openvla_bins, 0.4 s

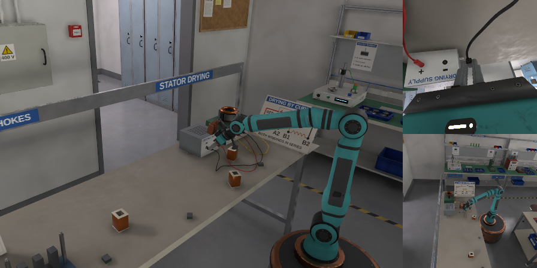R 57 75 1900, -62 55 56, -46 33 -83, 12. Base. Camera 949, 6 -91 -40

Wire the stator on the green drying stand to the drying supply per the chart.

145 132 179 126 160 142 0 128 128 128
